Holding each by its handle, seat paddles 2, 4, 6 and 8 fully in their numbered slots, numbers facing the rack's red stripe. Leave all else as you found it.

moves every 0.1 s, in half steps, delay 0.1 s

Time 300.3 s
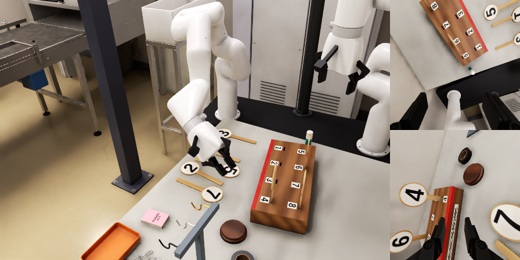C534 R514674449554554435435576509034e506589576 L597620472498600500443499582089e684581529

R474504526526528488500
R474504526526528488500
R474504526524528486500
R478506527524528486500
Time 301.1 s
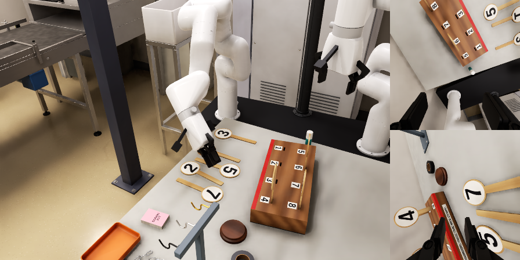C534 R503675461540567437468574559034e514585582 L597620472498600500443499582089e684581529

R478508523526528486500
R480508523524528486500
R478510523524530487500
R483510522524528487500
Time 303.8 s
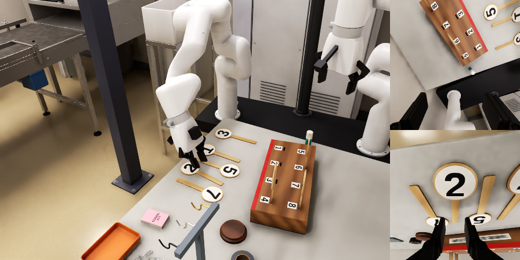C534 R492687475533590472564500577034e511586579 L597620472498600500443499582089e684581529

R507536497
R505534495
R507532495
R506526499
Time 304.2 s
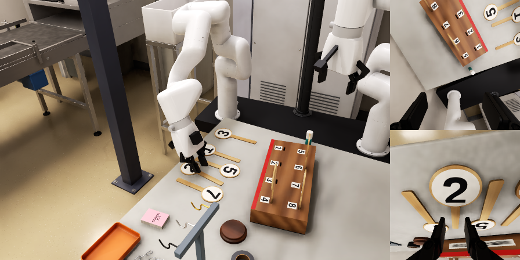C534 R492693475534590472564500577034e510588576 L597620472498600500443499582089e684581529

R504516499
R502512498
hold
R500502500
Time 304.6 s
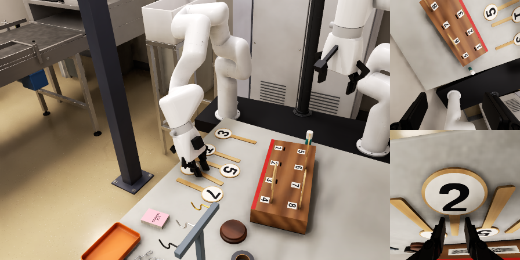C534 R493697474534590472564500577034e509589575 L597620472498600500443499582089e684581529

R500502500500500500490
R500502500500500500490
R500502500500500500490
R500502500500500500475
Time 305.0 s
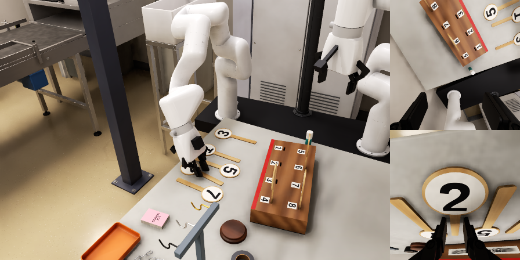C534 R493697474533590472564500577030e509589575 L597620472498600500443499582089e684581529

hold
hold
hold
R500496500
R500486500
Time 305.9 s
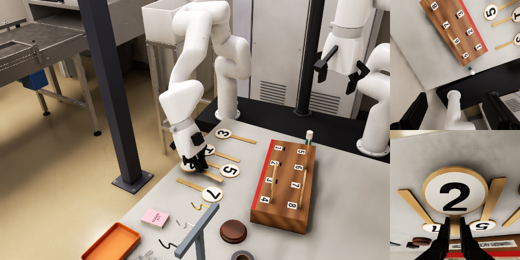C534 R493691474533590472564500577017e510587577 L597620472498600500443499582089e684581529

R500480500
hold
hold
hold
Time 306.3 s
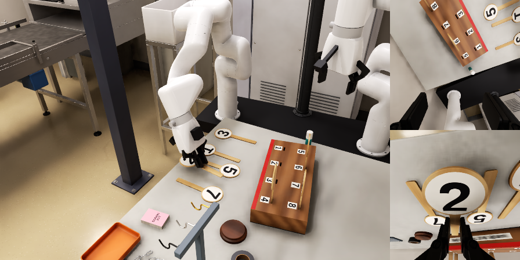C534 R493687474533590472564500577017e512586579 L597620472498600500443499582089e684581529

R500496500495494503500
R500492498489486508500
R502488498482480511500
R504488499478474513500
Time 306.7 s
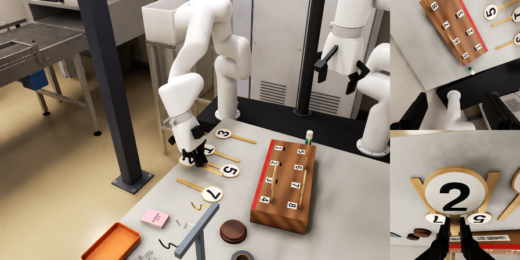C534 R493686474532590470561504579017e512586579 L597620472498600500443499582089e684581529

R508486499476472514500
R509482497474472514500
R512482498474472514500
R512482498476472514500
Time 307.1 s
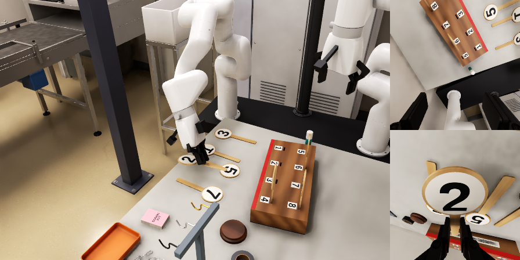C534 R495683474530587460541526587017e515584583 L597620472498600500443499582089e684581529

R517482496476472514500
R519482497476472514500
R519482497476472514500
R523482495474472514500
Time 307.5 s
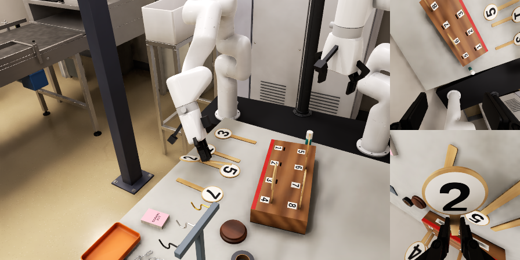C534 R498679473530582452520544587017e518583587 L597620472498600500443499582089e684581529

R525482496474472514500
R527482498476472514500
R527480496476470514500
R529480496476470514500
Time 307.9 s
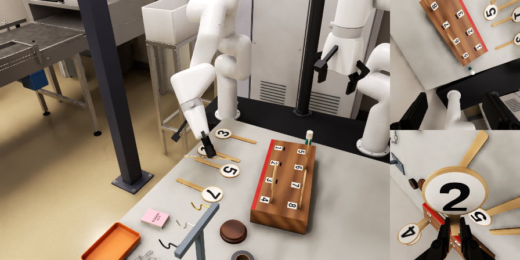C534 R503675472533576444497560580017e522582589 L597620472498600500443499582089e684581529

R529482496476472514500
R531480495474472514500
R533482495476470514500
R531480497476472514500
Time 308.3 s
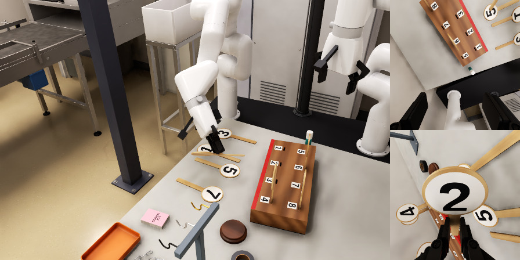C534 R509672471537569438476572565017e524581592 L597620472498600500443499582089e684581529

R533480497474472514500
R537484498474470514500
R535482495474470514500
R535482495476470514500
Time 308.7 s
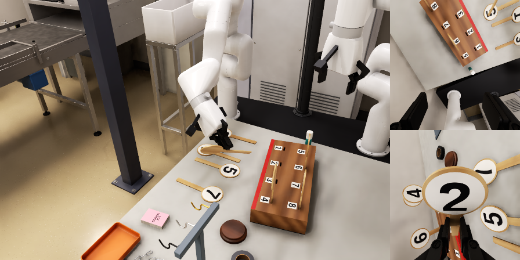C534 R516668471543562434456578544017e526581594 L597620472498600500443499582089e684581529

R535484495476472514500
R535484495476472514500
R537484498476472514500
R537484498476470514500
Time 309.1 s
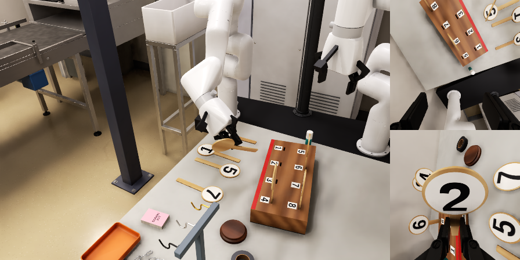C534 R523664470550555434441578521017e527581594 L597620472498600500443499582089e684581529

R537484496476470514500
R535486495474472514500
R537488498474472512500
R537488498476472513500
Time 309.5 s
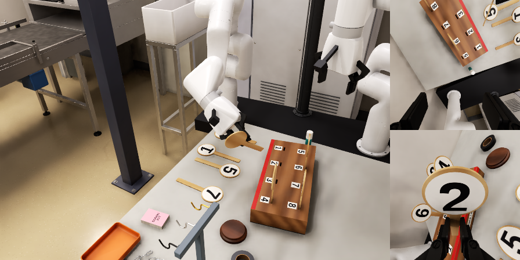C534 R531661469558549435431573494017e527581594 L597620472498600500443499582089e684581529

R535488495476470514500
R535488495476470514500
R533490497476470514500
R533492499474472514500
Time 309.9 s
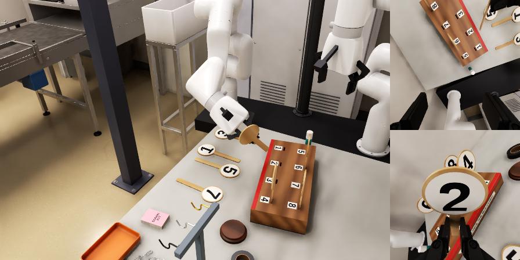C534 R538659468566545440429562468017e526581592 L597620472498600500443499582089e684581529

R533492499474472514500
R533494499476472514500
R529494496476470514500
R529496498476470514500
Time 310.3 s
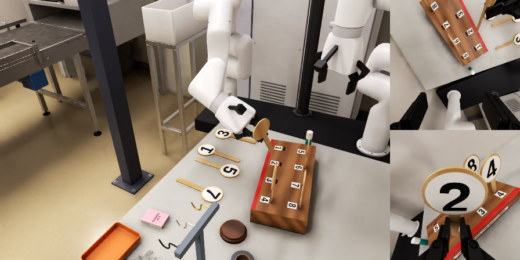C534 R544657468573542446432547444017e525581590 L597620472498600500443499582089e684581529

R527498498476472514500
R527498498476472514500
R525500498476472514500
R520500499476472514500
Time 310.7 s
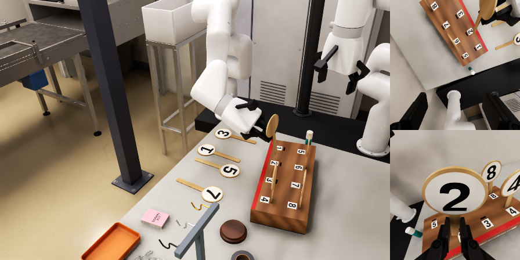C534 R550657467579541455441528424017e523582587 L597620472498600500443499582089e684581529

R522502499476470514500
R520506499476470513500
R518508499478474511500
R518510499480480511500
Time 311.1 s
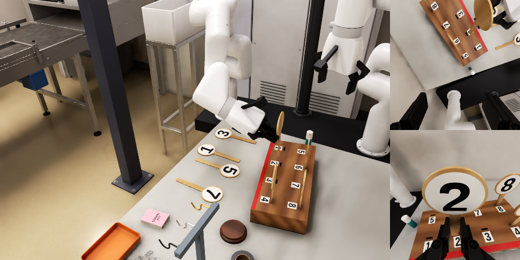C534 R554658467583542464456509410017e520584583 L597620472498600500443499582089e684581529

R518516501489486508500
R512522500493492505500
R504518499
hold
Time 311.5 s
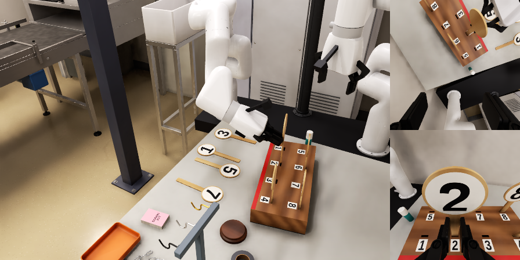C534 R557661467584544468465500406017e518585580 L597620472498600500443499582089e684581529

hold
hold
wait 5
R500504500
R500508502
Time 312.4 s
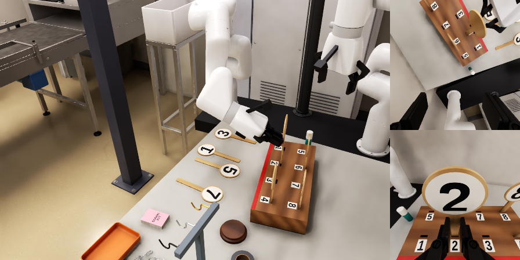C534 R557662467584544468464499407017e518585580 L597620472498600500443499582089e684581529

R500512502
R500510500e488502496
R500508500
R500508500
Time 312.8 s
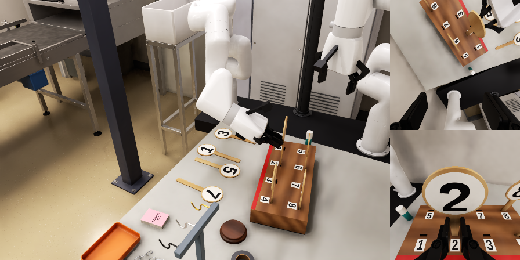C534 R557663467584544468464499407017e517585579 L597620472498600500443499582089e684581529

R500508500
R500508500
hold
hold
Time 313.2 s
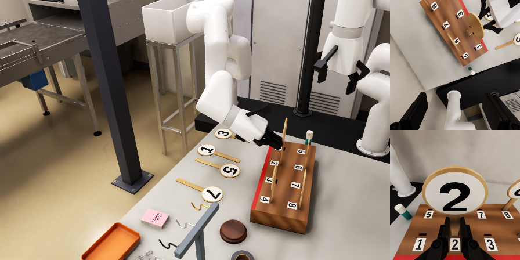C534 R557665467584544468464499407017e516586578 L597620472498600500443499582089e684581529

hold
R498512500
R498526500
R500540500
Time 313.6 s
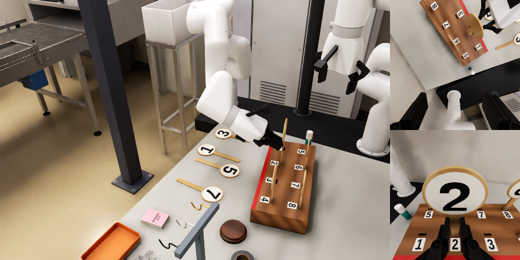C534 R557666467584544468464499407017e516586578 L597620472498600500443499582089e684581529

R500540500
R502536500
R500530500
R502522500
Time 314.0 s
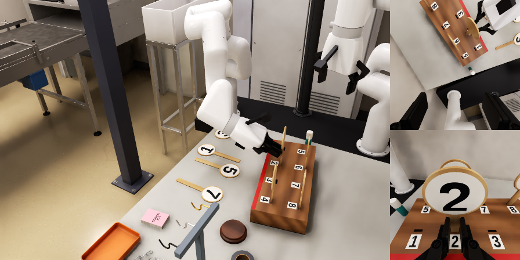C534 R557673467584544468464499407017e513588574 L597620472498600500443499582089e684581529

R500514500
R498506500
hold
hold
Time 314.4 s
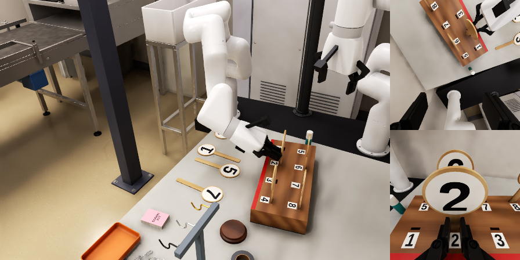C534 R557676467584543468465499406017e512589573 L597620472498600500443499582089e684581529

hold
R500504500500500500517
hold
R500502500
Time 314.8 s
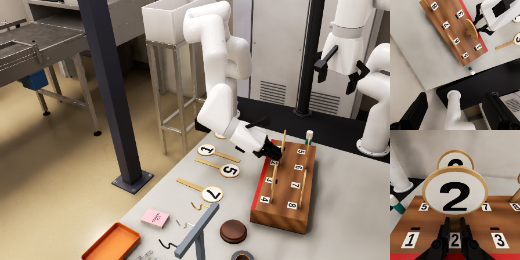C534 R557676467584543468465499406017e512589573 L597620472498600500443499582089e684581529

hold
R496496501
R483490507
R466478513500500500540
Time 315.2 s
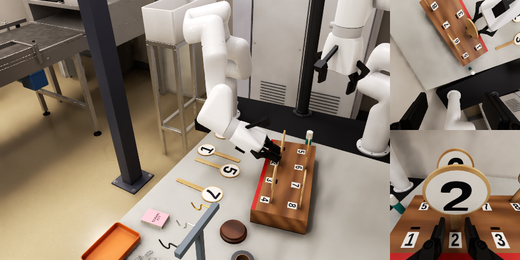C534 R557677467584543468465500406034e512589573 L597620472498600500443499582089e684581529

R449464518500500500540
R440452521500500500540
R436446523500500500540
R438444523502500500530
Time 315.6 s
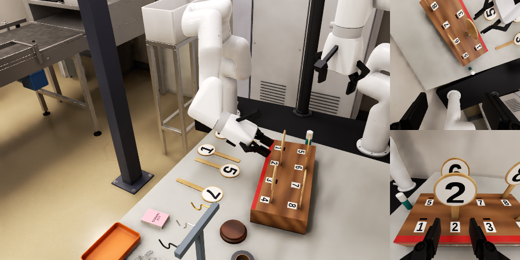C534 R548670471584543467464499407059e514586578 L597620472498600500443499582089e684581529

R448448520
R455458517500498500500
R466470513
R476478509
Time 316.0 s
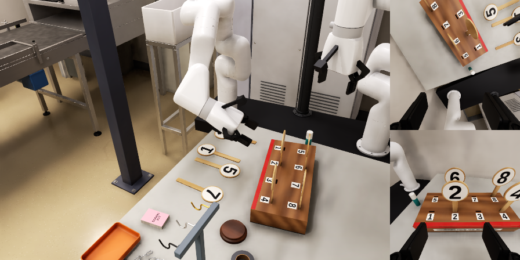C534 R537660475584544467464500407089e516584584 L597620472498600500443499582089e684581529

R491490505
R498496502
hold
hold
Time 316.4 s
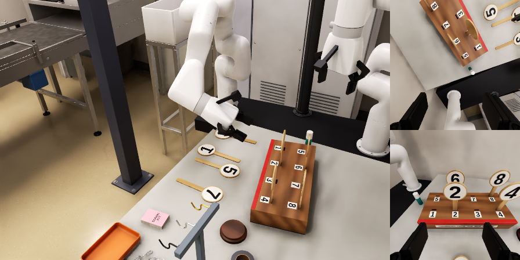C534 R534657476584544468464499407089e516583586 L597620472498600500443499582089e684581529

hold
hold
hold
hold
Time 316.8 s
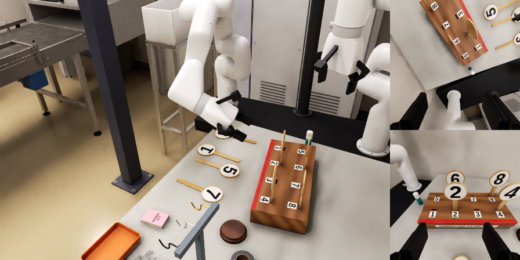C534 R534657476584544468464499407089e516583585 L597620472498600500443499582089e684581529

hold
hold
hold
hold
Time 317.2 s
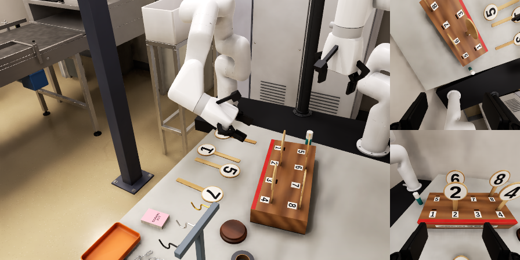C534 R534657476584544468465499406089e516583585 L597620472498600500443499582089e684581529

done
